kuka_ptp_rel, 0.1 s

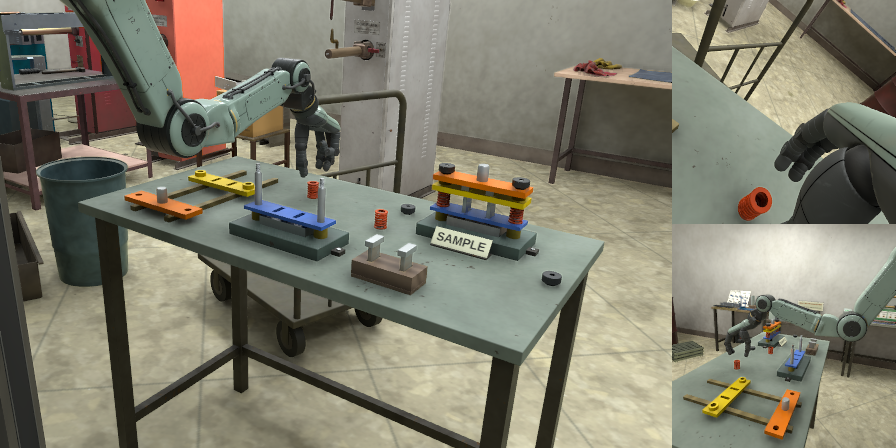R joints -43 21 84 0 -69 1, 537 455 82, 0 0 -100, 74 67 0, 58, tips 19 18 149, 30 95 150, 8 95 150, -13 48 79. Torso joints 708. Base. Camera 218 -998 507, 24 90 -36, 97 -24 4

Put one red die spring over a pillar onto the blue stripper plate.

PTP_REL {A1 0.02, A2 0.05, A3 -2.02, A4 0.01, A5 1.99, A6 0.00}
GRIP(48.6)
